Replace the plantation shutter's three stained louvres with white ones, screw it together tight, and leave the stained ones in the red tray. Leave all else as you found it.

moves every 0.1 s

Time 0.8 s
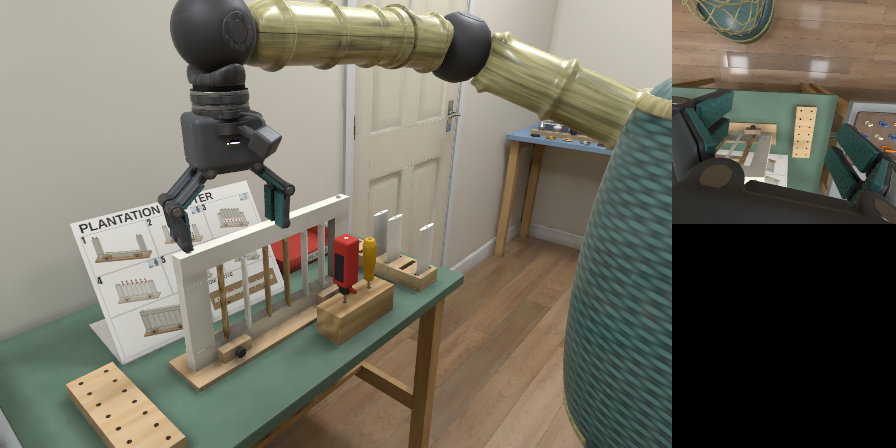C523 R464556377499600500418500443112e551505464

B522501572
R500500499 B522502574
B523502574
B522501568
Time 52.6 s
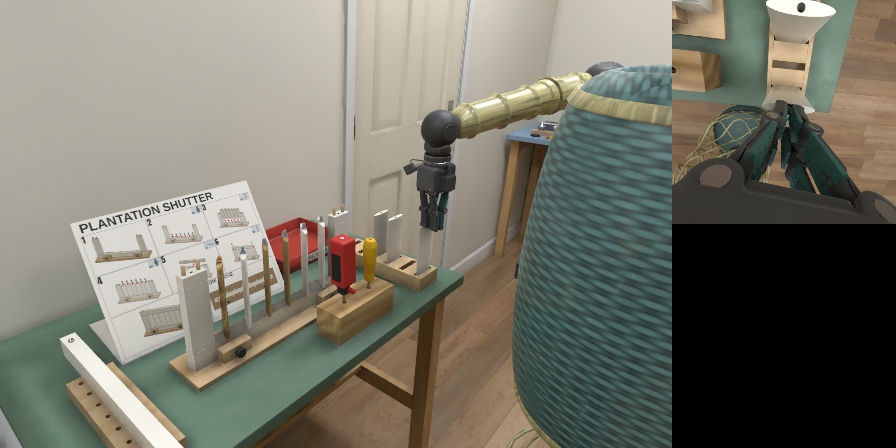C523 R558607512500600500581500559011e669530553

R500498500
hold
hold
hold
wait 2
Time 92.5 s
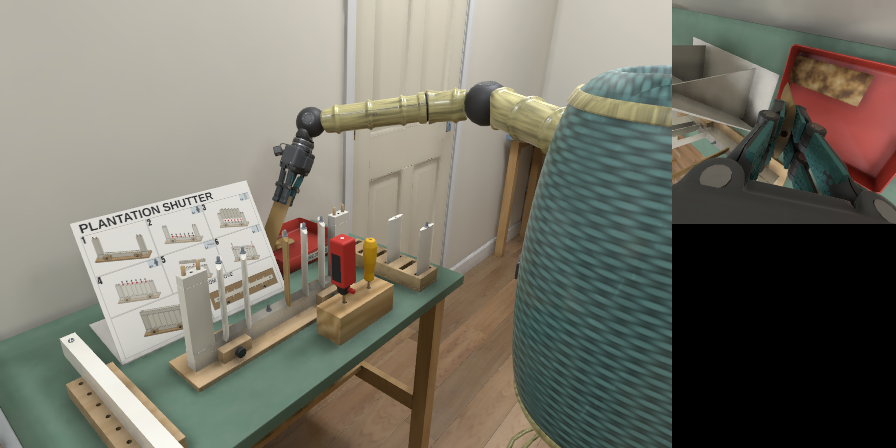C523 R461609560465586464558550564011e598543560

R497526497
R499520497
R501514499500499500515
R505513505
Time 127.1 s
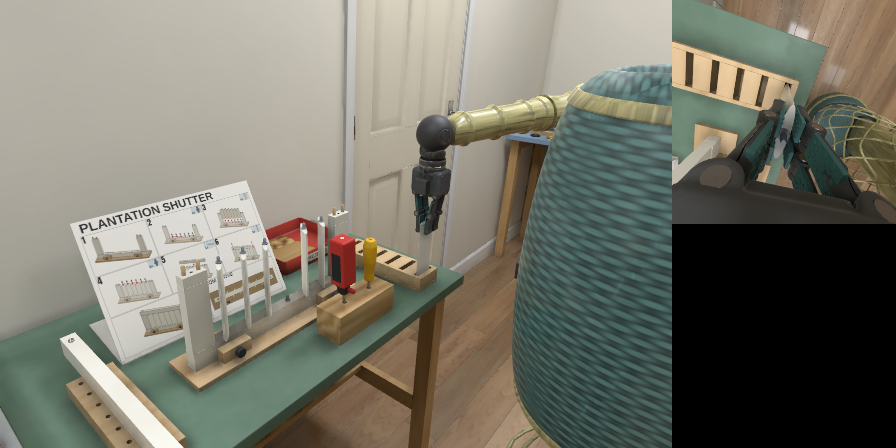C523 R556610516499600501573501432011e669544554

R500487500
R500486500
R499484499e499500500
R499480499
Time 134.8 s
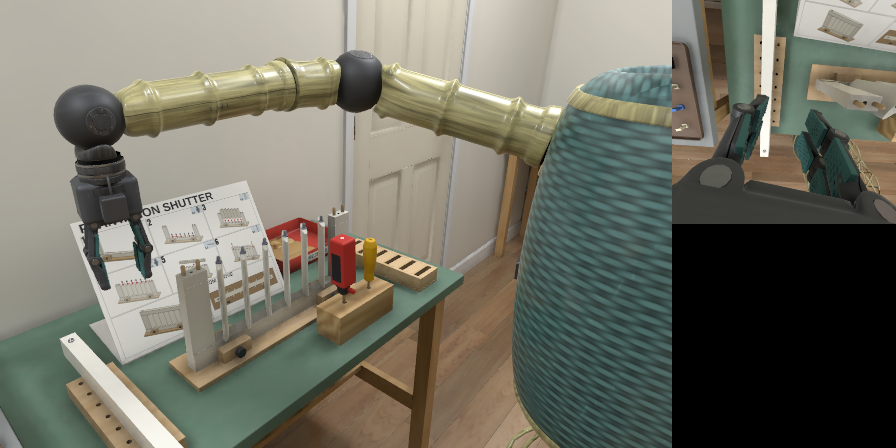C523 R413584406500600500581500559048e508522483

R476531471500493501503
R485545482500493502505
R494553493500493502500
R499555499499493501500
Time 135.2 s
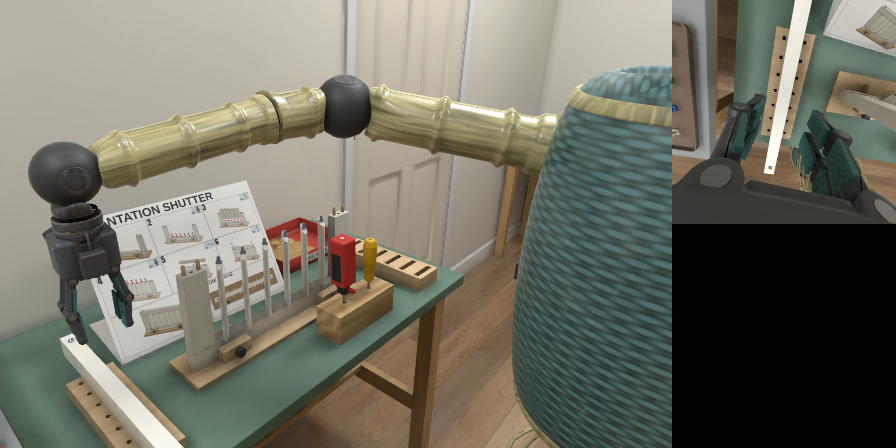C523 R407603399499600500574500567053e502532472

R500555501500494501500e497533503
R500551501500495501503
R501541500500495501500
R501527500500497500500
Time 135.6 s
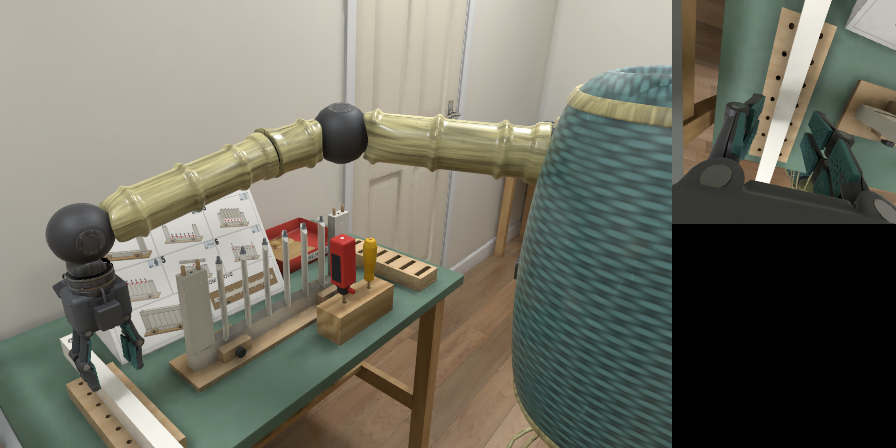C523 R407623399499600500569501573056e500545472

R501513500
hold
R500500500
hold
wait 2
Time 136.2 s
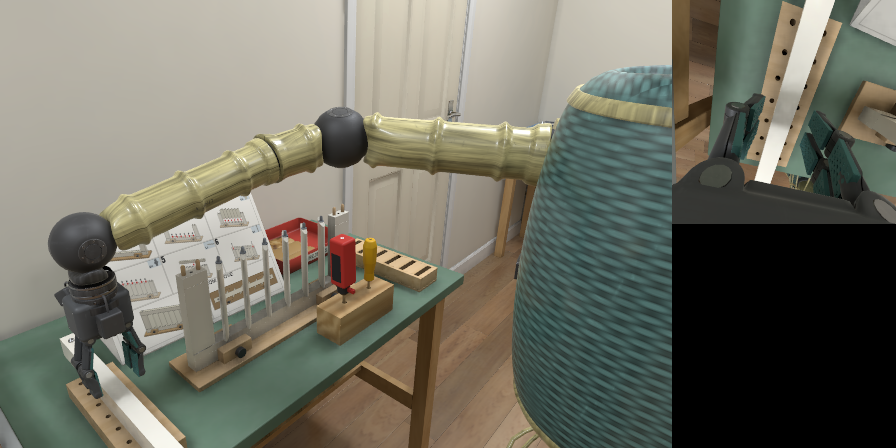C523 R407626399499600500569501573056e500547472

hold
R501500501
hold
hold
hold
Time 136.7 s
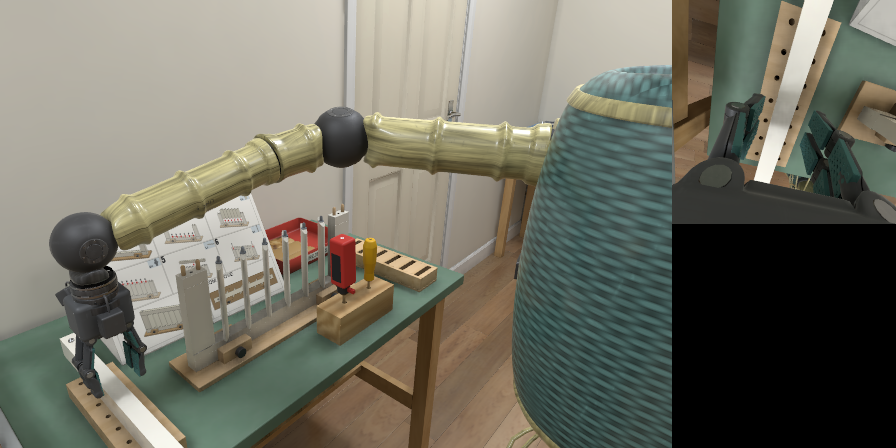C523 R407626399499600500569501573056e500547472

R501510498500499500500
R501520497
R501525497
R502524497500500501500
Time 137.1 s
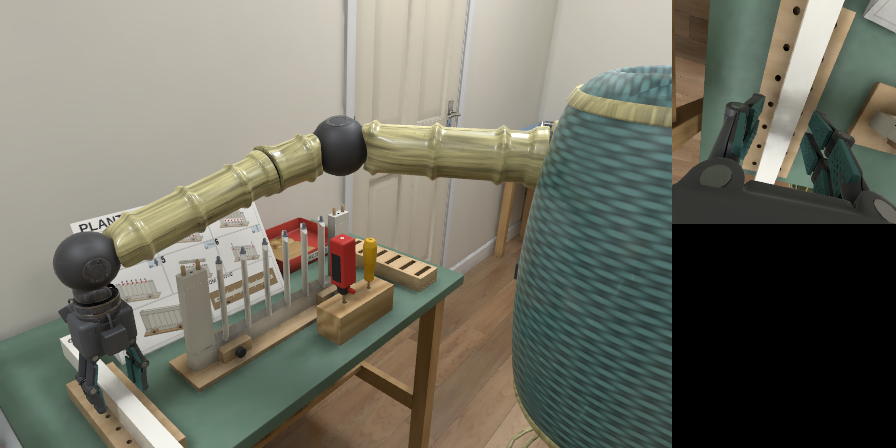C523 R407634398499600500568501573056e500551471

R502520498
R501515500
R500508500
hold
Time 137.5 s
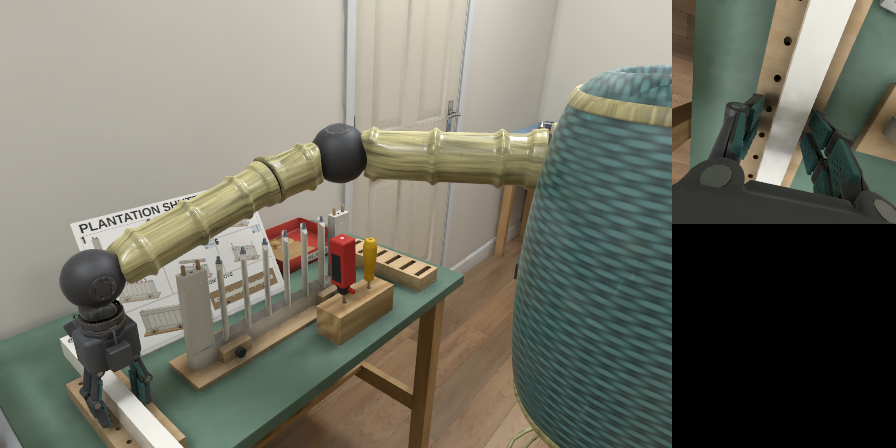C523 R408640398499600500568501573056e500554471

hold
R500499500500500500460
R500500500500500500460
R500500500500500500460
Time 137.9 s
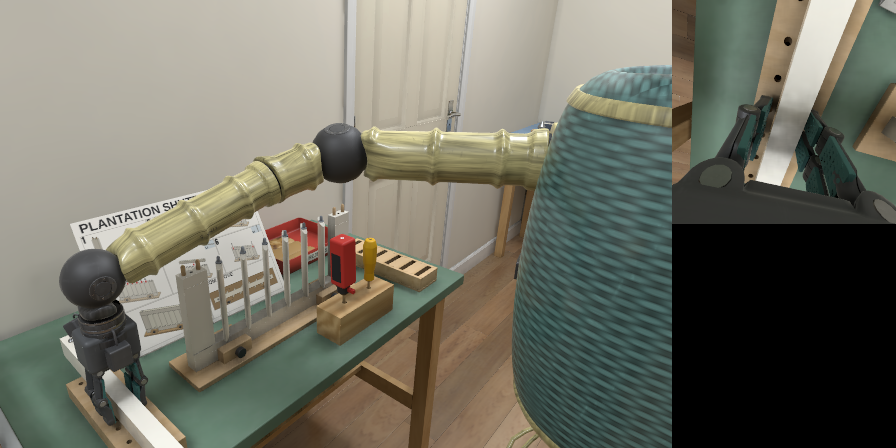C523 R408640398499600500568501573029e500554471

R500500500500500500460
hold
hold
hold
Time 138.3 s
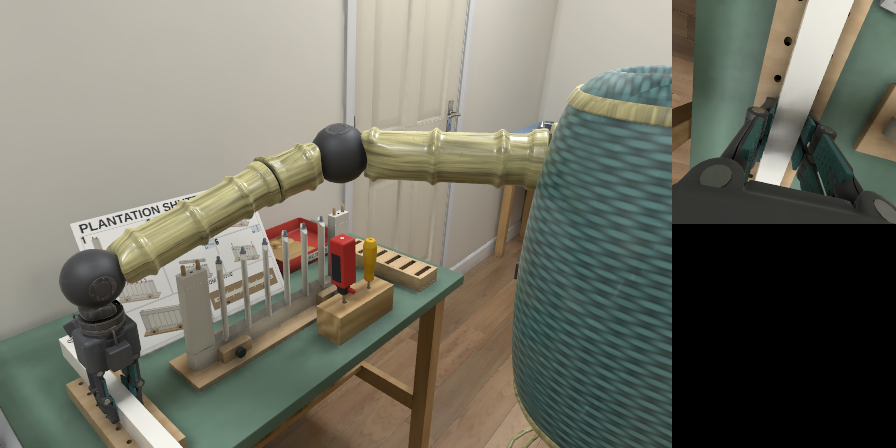C523 R408640398499600500568501573028e500554471

hold
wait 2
R500485500
R500468500
R500454500
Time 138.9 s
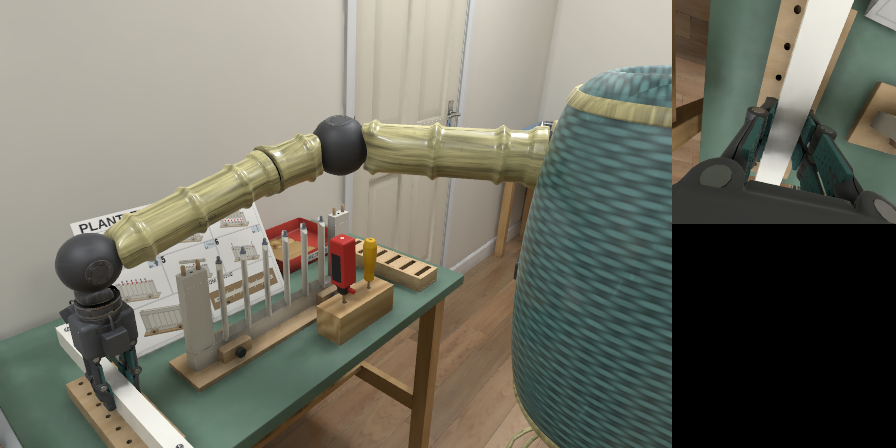C523 R408631398498600500568501573028e500550472

R501446500
R500443500
R500444500
R500443500
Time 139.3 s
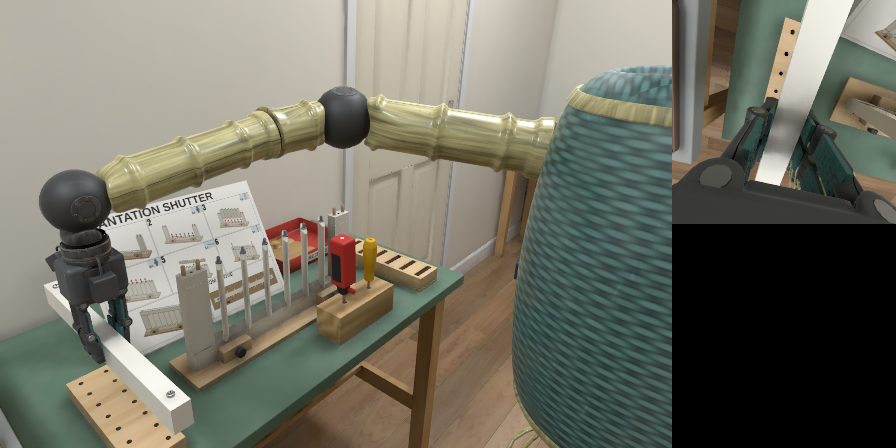C523 R408607398498600500568501573028e501537473

R500443500
R500444501
R501445502
R506452509500497500500e507479508
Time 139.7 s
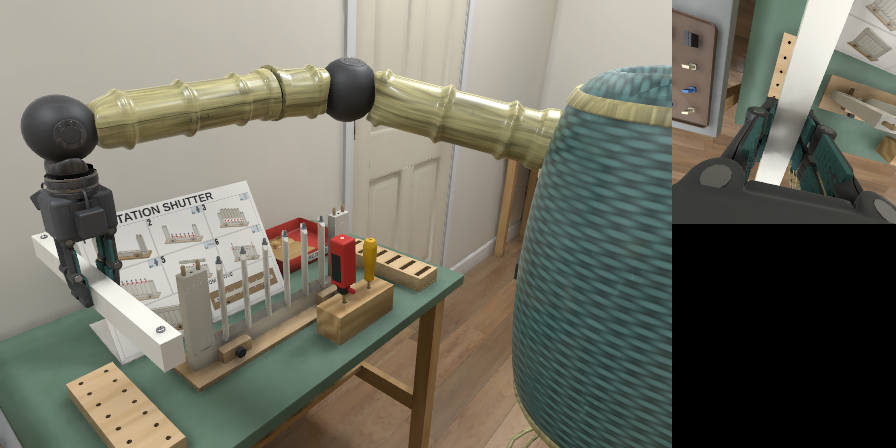C523 R408582399498600500568501574028e503524473

R512461516500493500500
R516474521500488499500
R518484523500484499500
R521494526500482500500
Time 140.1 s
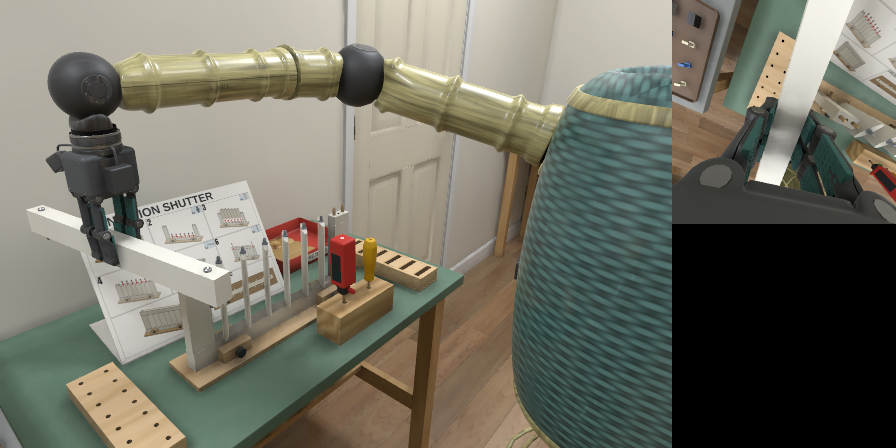C523 R416572408498600500551501586028e508519483

R523498529500481500500
R524500532500481499500
R525500531500481499500
R525500530500481499500
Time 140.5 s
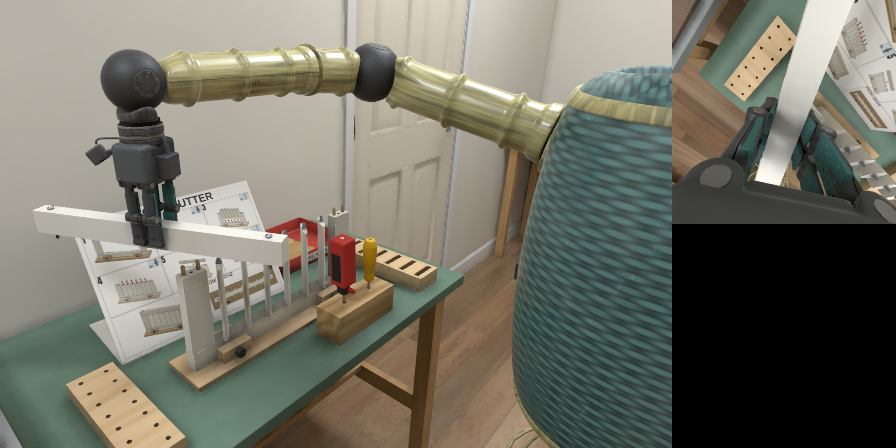C523 R427572421498600500524501597028e517518499

R525500531500481499500
R524500531500481499500e521505532
R524500531501482499500e521508531
R524500531501482500500e523507531
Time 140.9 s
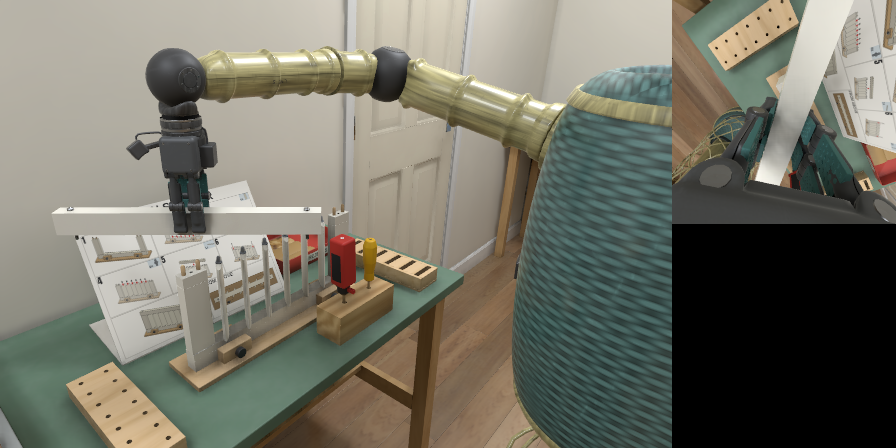C523 R437572435498600500495500600028e526520513

R524500531500481500500
R525500531500481499500
R525500531500481499500
R524500530500482499500
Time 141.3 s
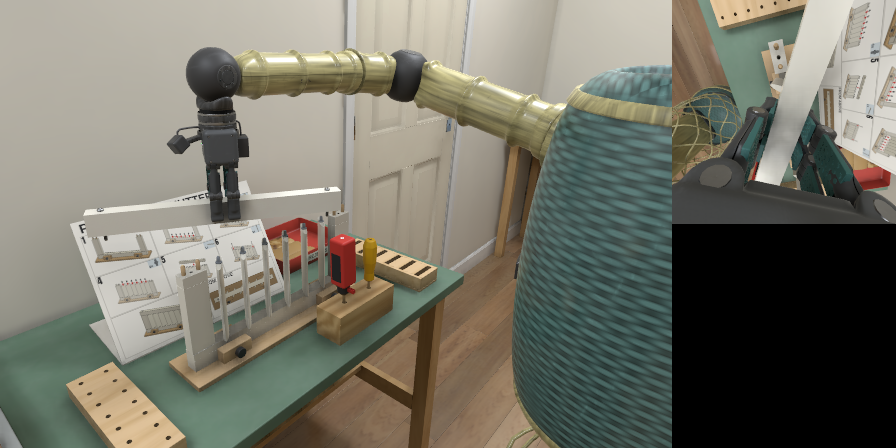C523 R448572448498600500466500594028e538522526

R525500530500482499500
R525499531501481500500e528507525
R524499531501481500500
R523501530500482499500
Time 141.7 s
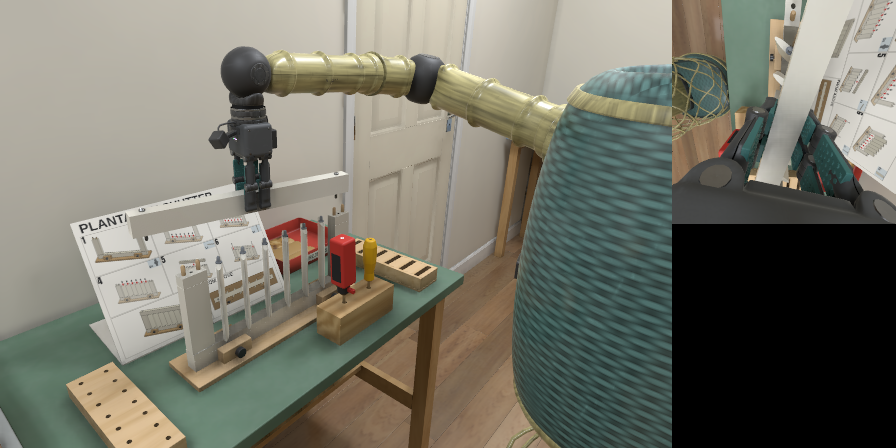C523 R459573462498600500440499580028e551525537

R522504527500483499500
R518515521500487500500
R512525515500492500500e513517511
R506528507500496499500e506519507
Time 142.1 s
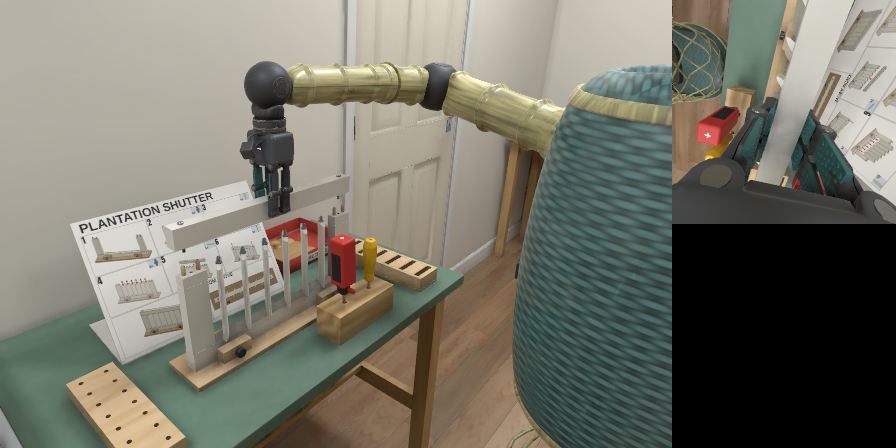C523 R466581470498600500427499568028e561530544

R501524502
R500513499
hold
hold
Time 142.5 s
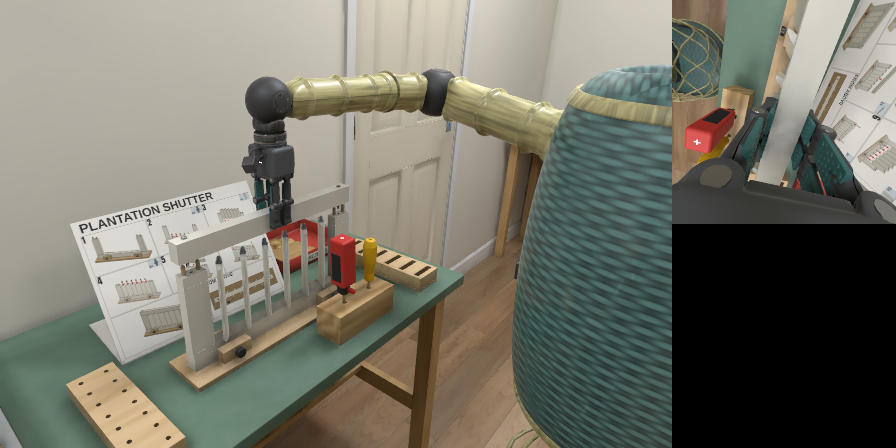C523 R466586470499600500427499568028e561534545

R500499500
R500500500
R501503501
R502506502
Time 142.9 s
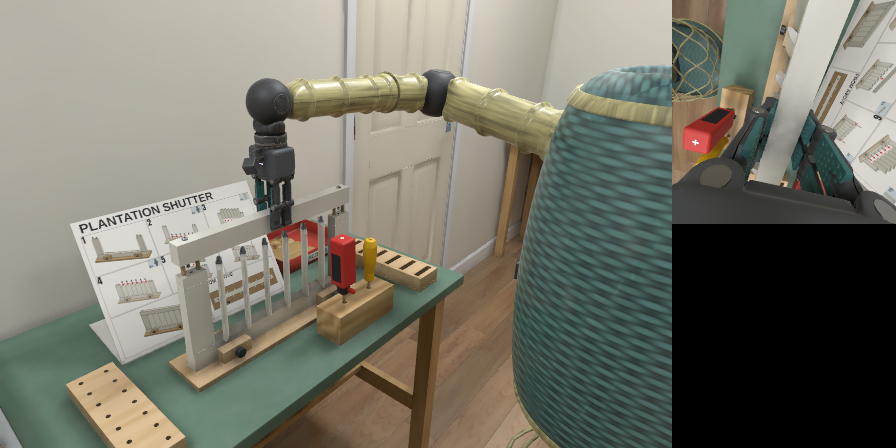C523 R466587471499600500427499568028e561534545

R502507502
R501507500
R500508499
R500509500
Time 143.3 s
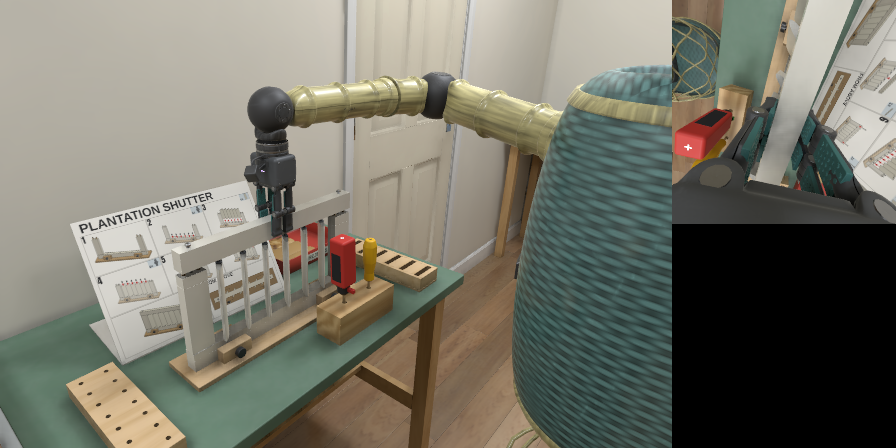C523 R467591471499600500427499568028e562536546

R500508500
R500507499
R500504499
hold
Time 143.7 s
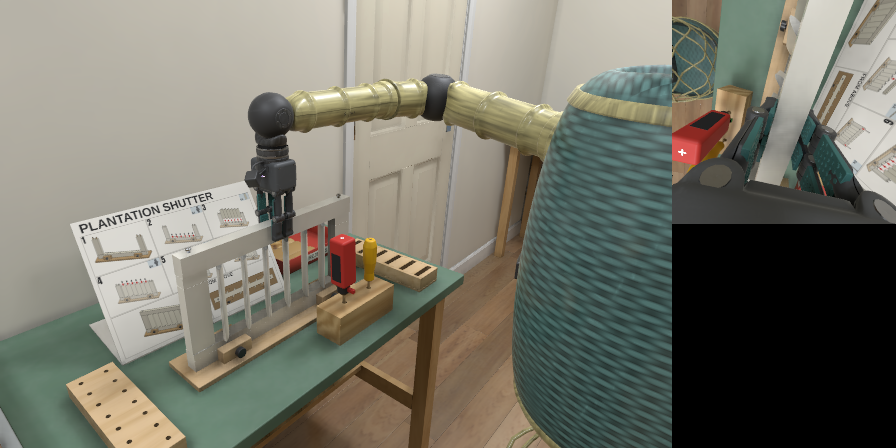C523 R467593471499600500427499568028e562537546

hold
R500501500500500499524
R500500500
hold
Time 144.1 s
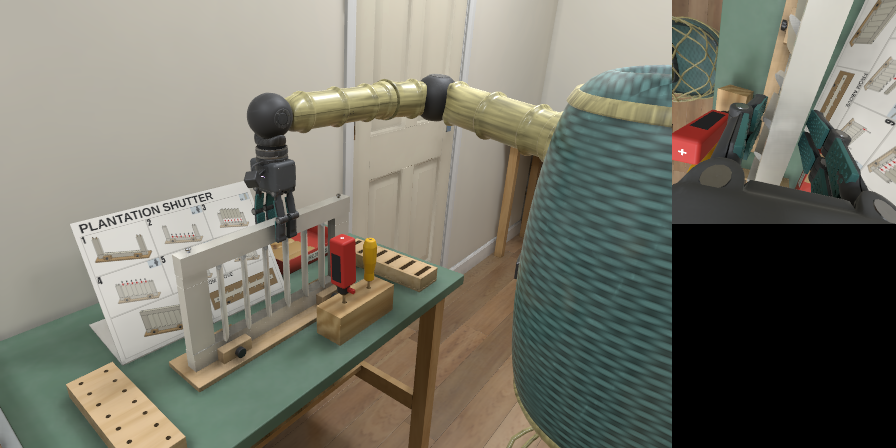C523 R467593471500600499427500568052e561537546

hold
hold
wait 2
R500488499500498500500
R500477499500496500503
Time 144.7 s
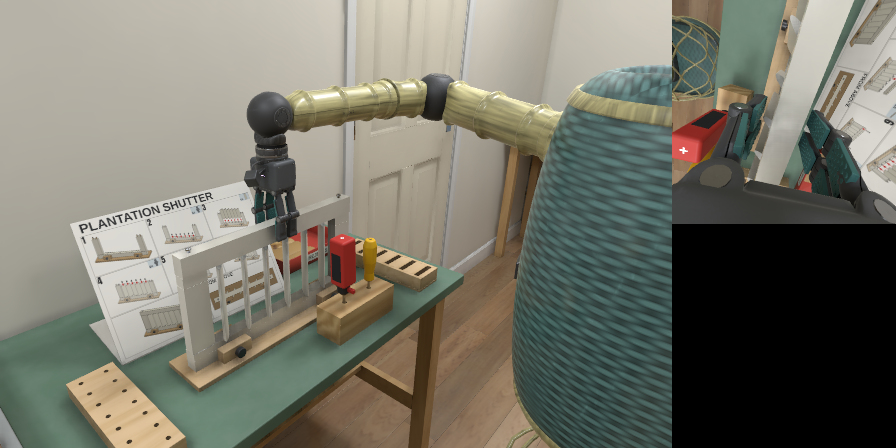C523 R467591471500600500426500567052e561536545

R500473499500491501500e501490499
R500474500500485501500e502493500
R501476500500482500500
R503479499500482499500
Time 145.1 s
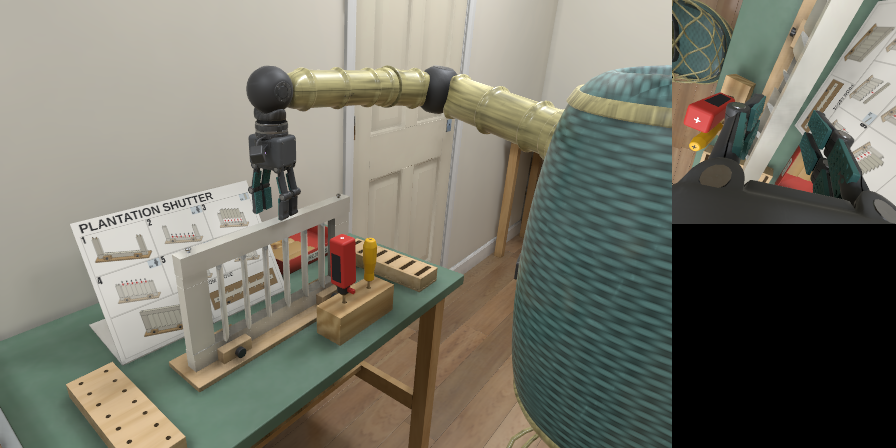C523 R467580471499600499414499551055e562532545

R507483498500483500500
R510487498500484500503
R515492498500483500500
R519495497500483500500
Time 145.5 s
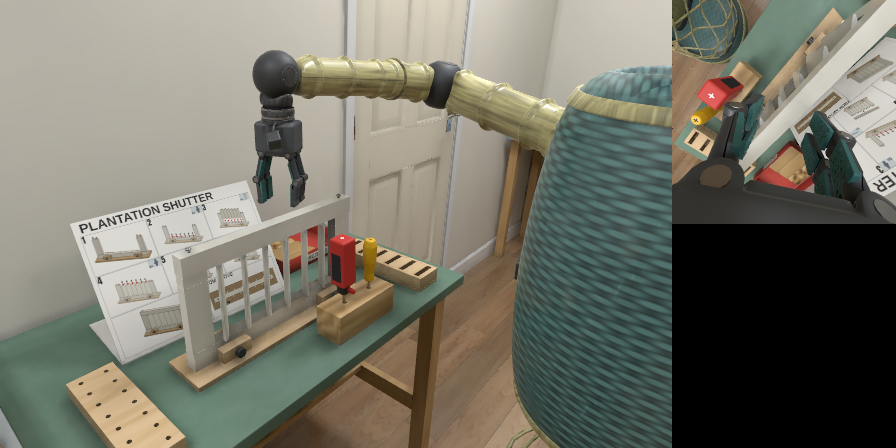C523 R471574470499600499404499527058e564529546

R523497497500482500500e512505507
R524499496500482500503
R524501497500483500500
R524500496500483500500
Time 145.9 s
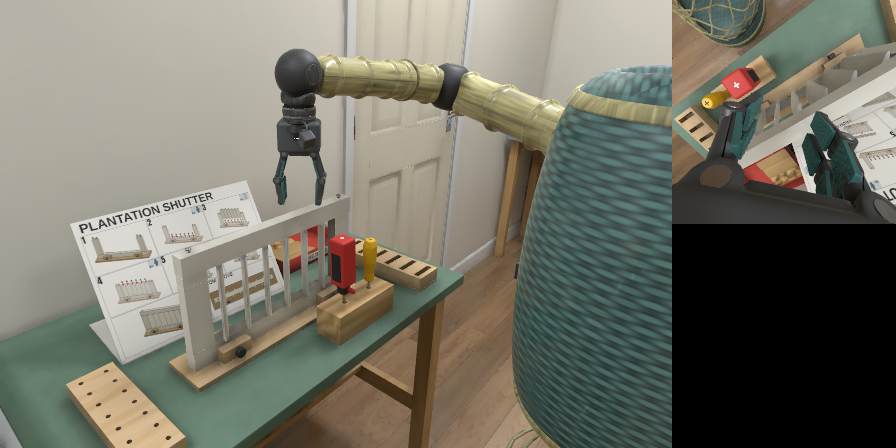C523 R482574469498600500400498501061e571531549

R524499496500482499500
R524499496501482499500
R523501496500482500500
R522502497500482500504e512507506
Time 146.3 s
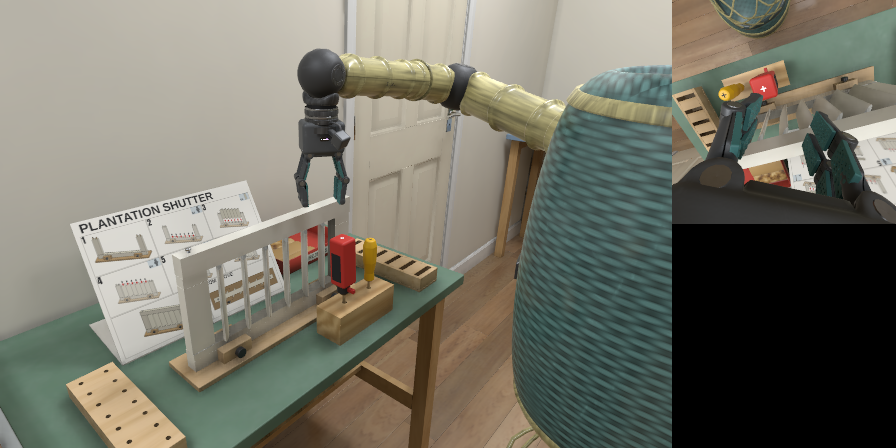C523 R492574467498600500404498473061e577531552

R520505497500482499500e510510506
R516508497500483499504
R513511497500483500500
R510513498500483500500
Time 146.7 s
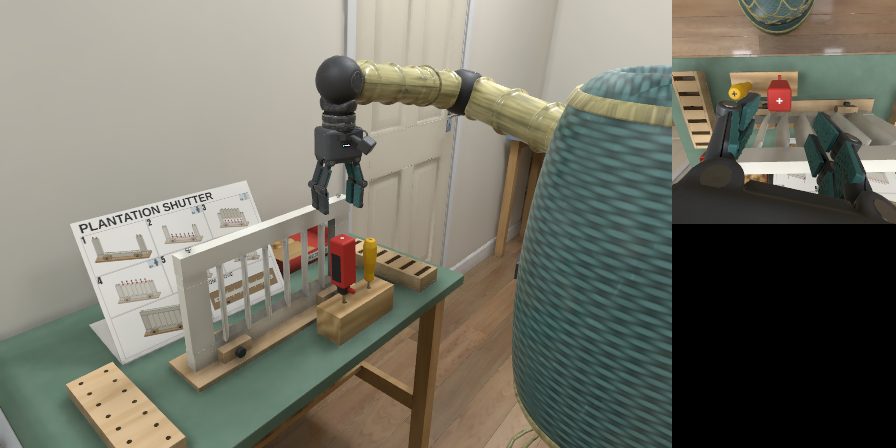C523 R500577466498600500414498448066e581535554

R508516499500483500500
R505518499500484500500
R502516499500487500500
R500511499500491500503
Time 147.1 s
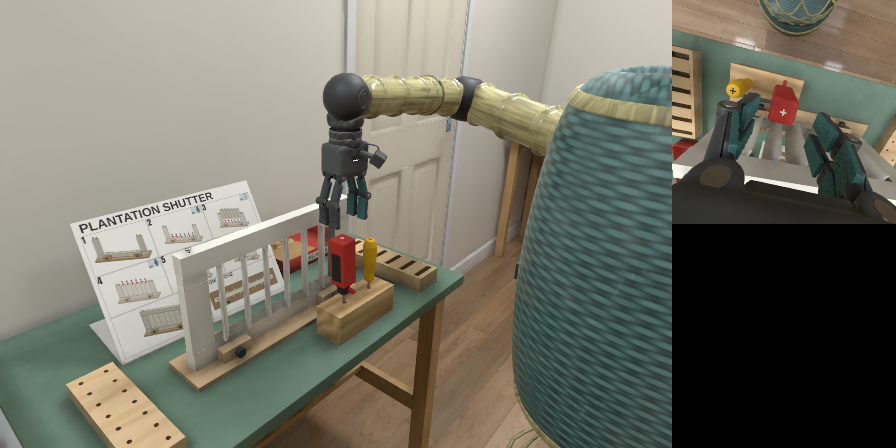C523 R502584466498600500429499430066e582539555

R500505499500496500503e500507501
R500502500
hold
hold
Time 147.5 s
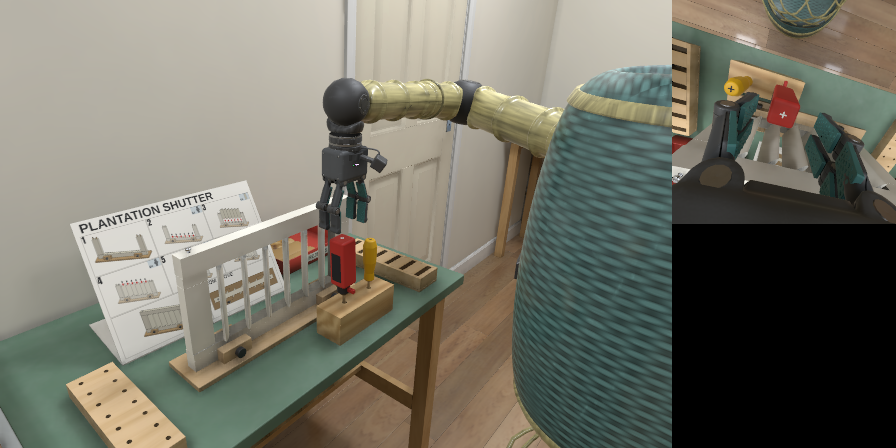C523 R502586466498600500432498427069e582541555

R500499499
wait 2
R500512500500500499500
R500525500501500498500
R500537501501501498500
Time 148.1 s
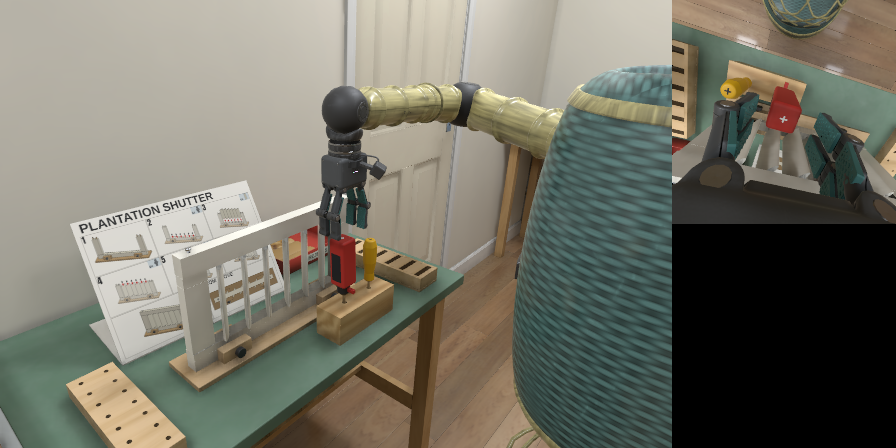C523 R502591466500600500432500427069e582543555

R500543501500501498500
R501541501500501498500e498524500
R501533500501501498500e498521500
R500526500
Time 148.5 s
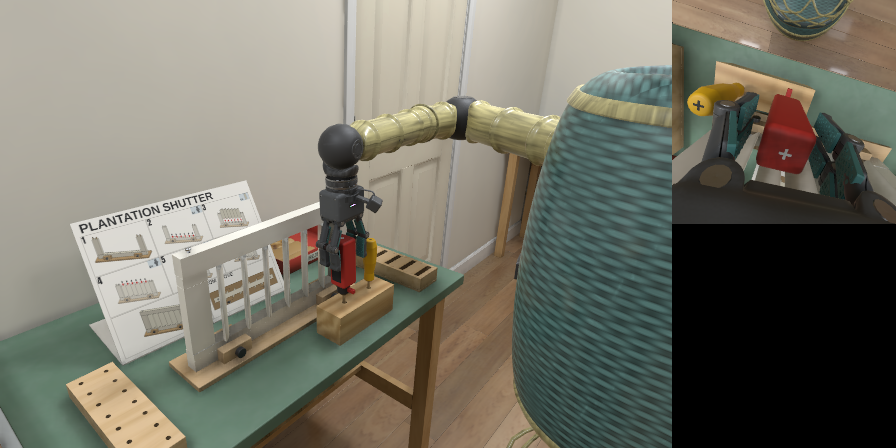C523 R502608466503600501430503428069e581552555

R500518499
R501509499
R501503500
hold
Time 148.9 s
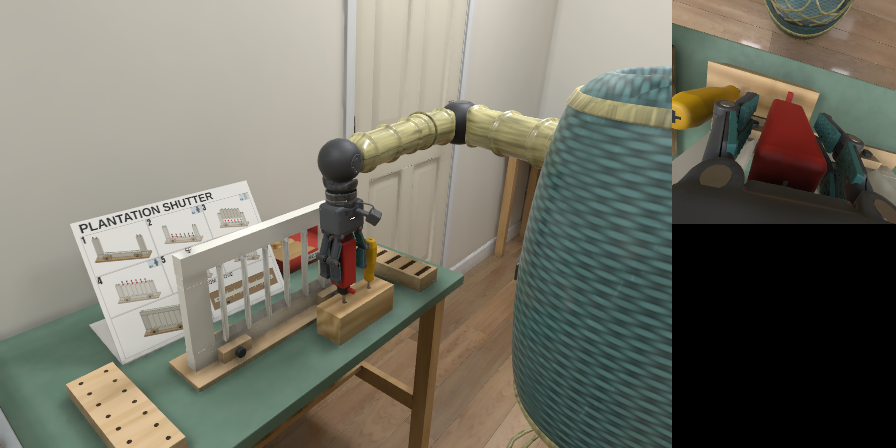C523 R502613466503600501430503428069e581554555

R499500499500500500460
R499500499500500500460
R500500500500500500460
R500499500500500500460
